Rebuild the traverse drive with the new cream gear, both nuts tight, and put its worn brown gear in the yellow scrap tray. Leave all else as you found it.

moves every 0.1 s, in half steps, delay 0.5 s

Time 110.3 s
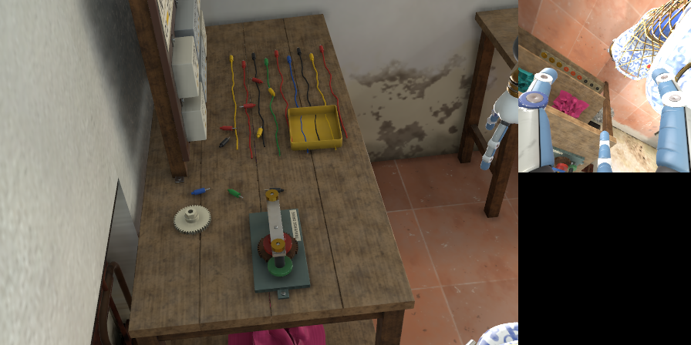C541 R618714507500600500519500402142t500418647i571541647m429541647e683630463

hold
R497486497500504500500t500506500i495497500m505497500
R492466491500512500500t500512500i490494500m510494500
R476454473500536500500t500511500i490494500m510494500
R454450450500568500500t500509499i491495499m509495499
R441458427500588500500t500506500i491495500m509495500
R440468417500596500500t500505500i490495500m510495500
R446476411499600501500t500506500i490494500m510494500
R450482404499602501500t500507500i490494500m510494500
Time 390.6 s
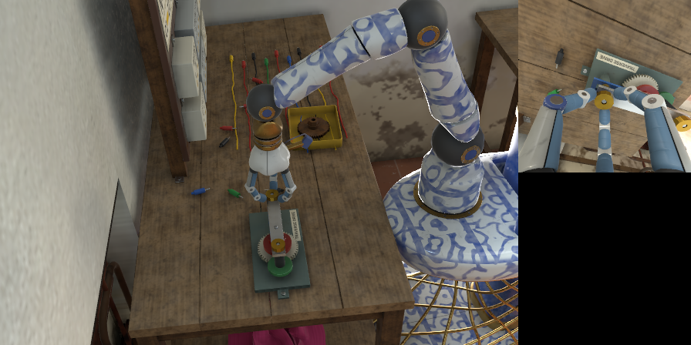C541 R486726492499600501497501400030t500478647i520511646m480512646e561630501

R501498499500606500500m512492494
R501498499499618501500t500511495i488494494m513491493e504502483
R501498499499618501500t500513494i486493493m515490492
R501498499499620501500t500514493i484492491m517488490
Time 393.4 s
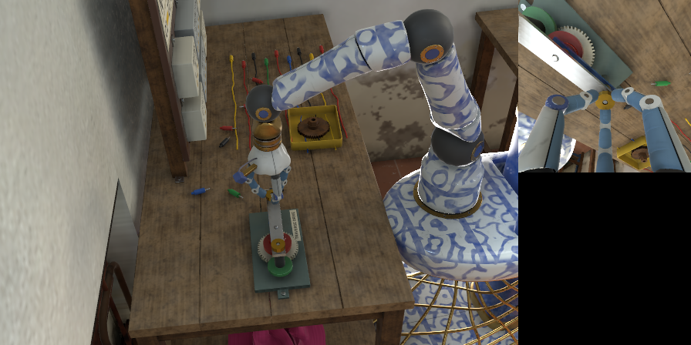C541 R486727492499600501472499596023t500481645i517510646m483511646e562632491

R501498499499534501500
R501498499499534501500m516485489
R501498499500534500500
R501498499500534500500
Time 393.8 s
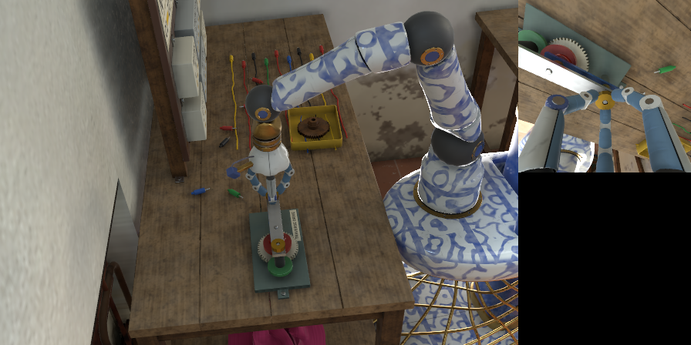C541 R486727492499600501496499600023t500481646i517510646m483511646e562632489

R501498499500534500500i480493490m515484490
R501498499500534500500
R500498500500528500500
R501498499500520500500
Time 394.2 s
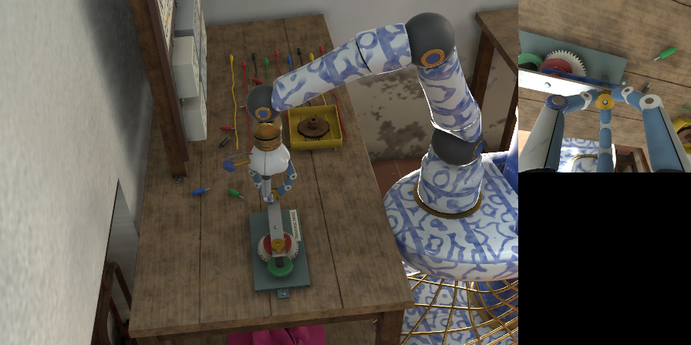C541 R486727492499600501522500598023t500481646i518509646m484512645e562632488

R501498499500514500500
R500498500500512500500i479495490m514483490
R500498500500512500500
R500500500500498500500m513482490
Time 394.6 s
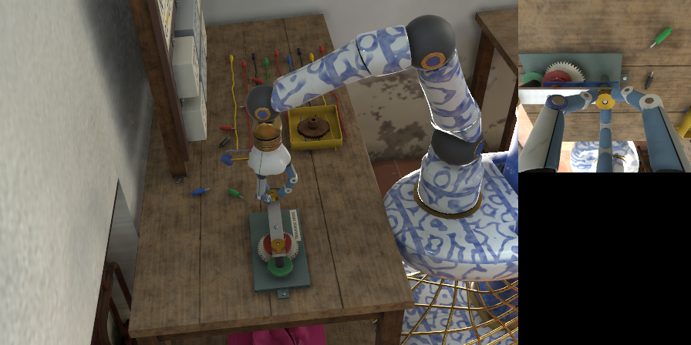C541 R486727492499600501545500589023t500481646i518509646m484512645e562633487

R500500500500494500500
hold
hold
Ri478496489m513482489
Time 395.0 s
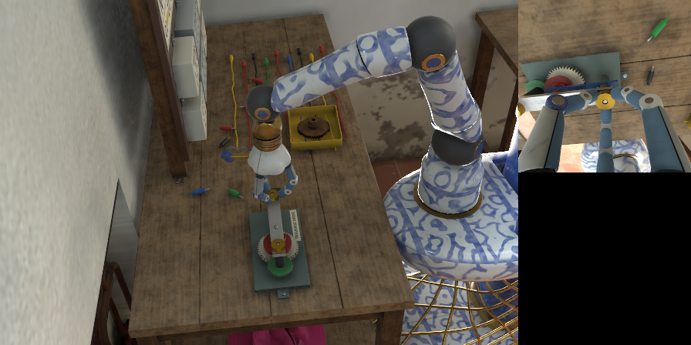C541 R486727492499600501554500584023t500481646i518508646m484512645e562633486

Rt500511495i484494492m513487492
Rt500504498i493499497m504494497
Rt500499500i501500500m499500500
Rt500499500i501501500m499500500
Rt500498500i501501500m498500500
Rt500498500i501501500m498500500
Rt500497500i502502500m497501500
hold
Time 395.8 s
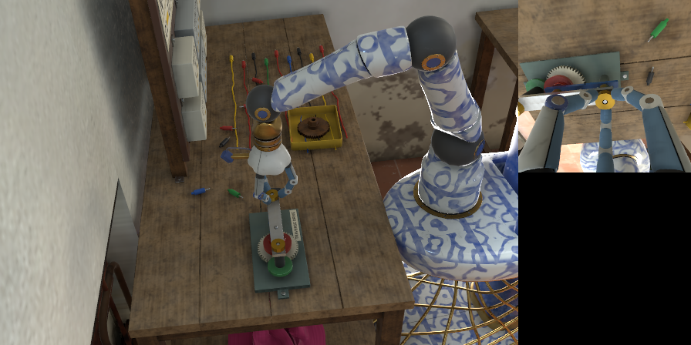C541 R486727492499600501552500585025t500480646i519509646m484512646e562633486

Rt500498500
Rt500498500i501502500m498500500
R500496500
R500482500m498499501
R501464501t500497501i502502501m496501501
R504458502t500491501i507505501m492504501
R508458500t500486500i512507500m488507500
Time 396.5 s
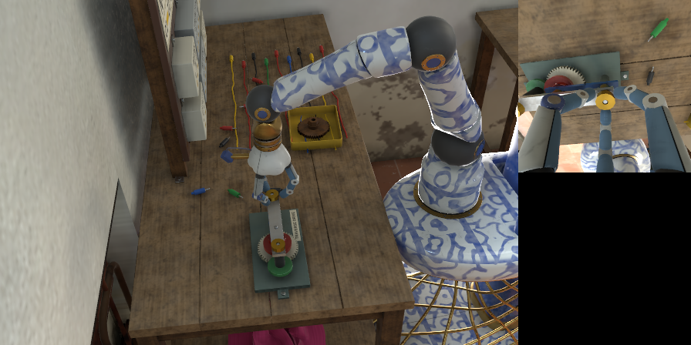C541 R486727492499600501552500585033t500476646i522511646m480514646e562633486

R515460502t500483500i515509500m485508500
R522462504
R529466506
R532468506
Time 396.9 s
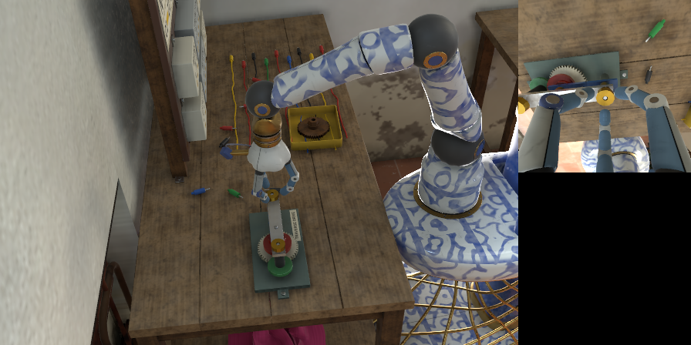C541 R486723492499600501552500585037t500474646i523513646m477514646e563632487

R535468506499500499500
R535470506
R534474504
R537474504
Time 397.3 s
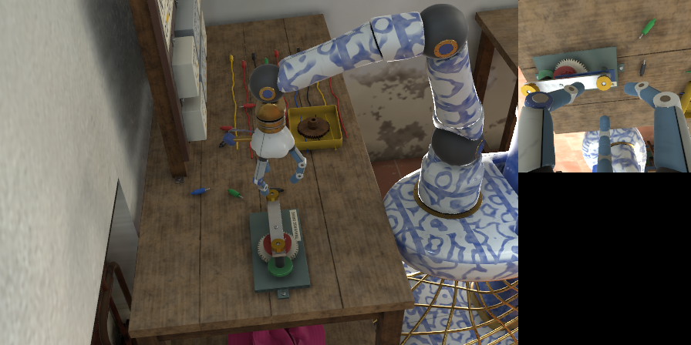C541 R489714492499600501552500585070t500456647i537521647m463521647e568629492

R538476506500500497500
R539478507
R538482506
R537486504499500499500
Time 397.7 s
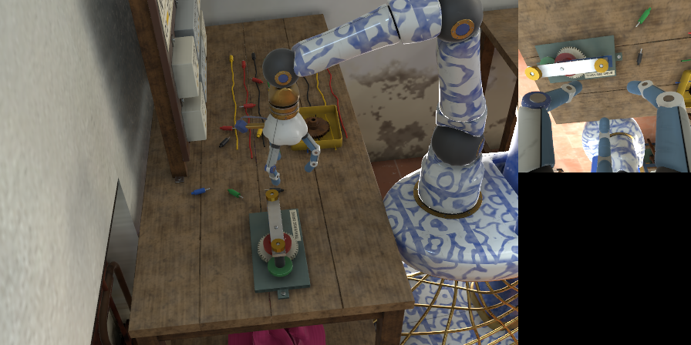C541 R497708494499600500552500585075t500454647i539523647m461523647e576626500

R528496504
R518506502
hold
hold
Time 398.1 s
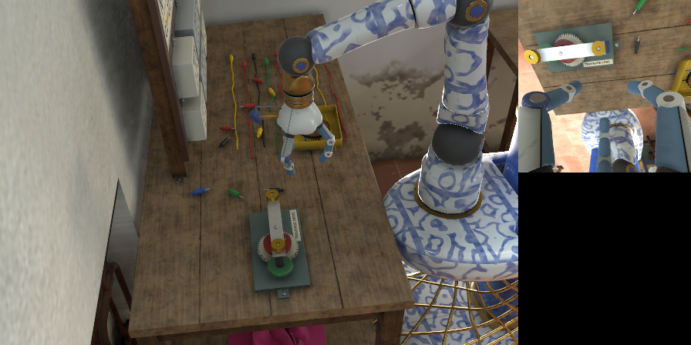C541 R504702495500600500552500585075t500454647i539523647m461523647e583625510

R500500500
hold
hold
hold
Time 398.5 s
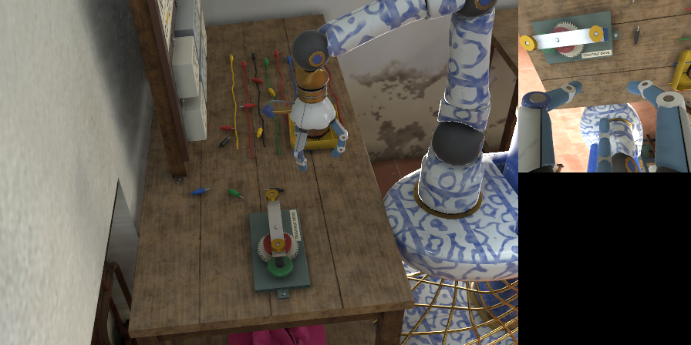C541 R511701496500600500552500585075t500454647i539523647m461523647e588625518

hold
hold
hold
hold
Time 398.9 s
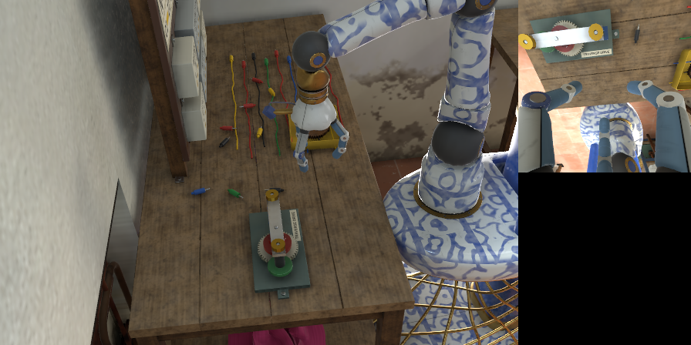C541 R511702496500600500552500585075t500454647i539523647m461523647e588625518

hold
hold
hold
hold
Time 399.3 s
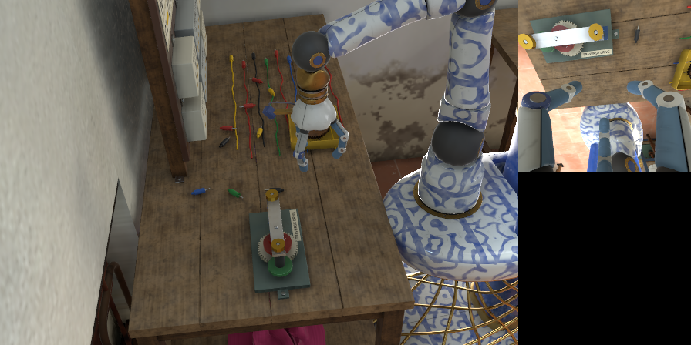C541 R511702496500600500552500585075t500454647i539523647m461523647e588625518

done
